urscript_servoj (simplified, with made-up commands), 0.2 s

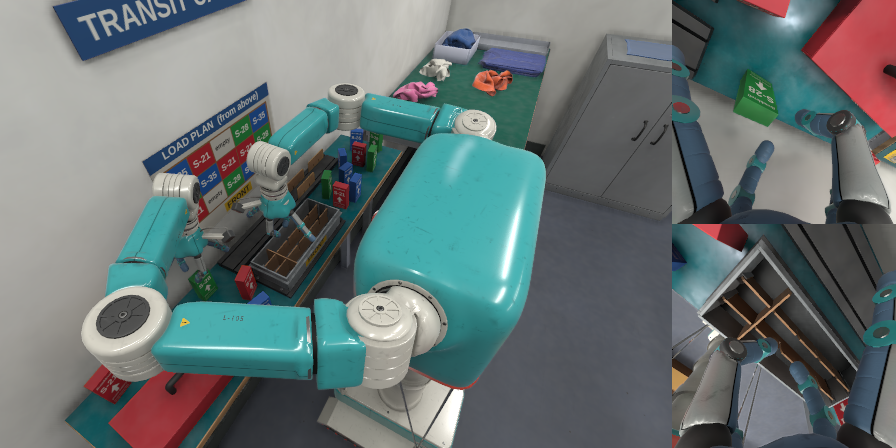R joints 95 18 -72 89 -89 92 -4, 397 38 129, 4 -2 -100, 6 -100 2, 21, tips 0 -18 123, 93 0 111, 0 17 123, -89 0 114. L joints 86 52 -74 93 -94 99 -131, 504 244 128, 4 23 -97, -99 16 0, 33, tips 0 23 124, 96 0 108, 0 -23 123, -90 0 114. Torso joints 428. Base. Camera -2 472 744, 33 -60 -73, -88 -47 -2
right: servoj([1.6577, 0.3202, -1.2521, 1.5605, -1.5517, 1.6117, -0.0655])
right: rq_move(212)
right: set_thumb([0.000, -0.018, 0.123])
right: set_index([0.093, 0.000, 0.111])
right: set_middle([0.000, 0.017, 0.123])
right: set_ring([-0.089, 0.000, 0.114])
left: servoj([1.5031, 0.9001, -1.2889, 1.6240, -1.6384, 1.7248, -2.2818])
left: rq_move(188)
left: set_thumb([0.000, 0.023, 0.124])
left: set_index([0.096, 0.000, 0.108])
left: set_middle([0.000, -0.023, 0.123])
left: set_ring([-0.090, 0.000, 0.114])
set_torso([0.428])
set_base([0.000, 0.000, 0.0000])

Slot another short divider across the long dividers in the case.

right: servoj([1.6129, 0.5174, -1.2424, 1.7294, -1.5850, 1.5958, -0.3250])
right: rq_move(211)
right: set_index([0.096, 0.000, 0.109])
right: set_middle([0.000, 0.018, 0.124])
right: set_ring([-0.094, 0.000, 0.111])
left: servoj([1.5004, 0.8211, -1.3052, 1.5336, -1.6631, 1.7049, -2.2870])
left: set_index([0.095, 0.000, 0.108])
left: set_ring([-0.094, 0.000, 0.110])
set_base([0.000, 0.000, -0.0003])
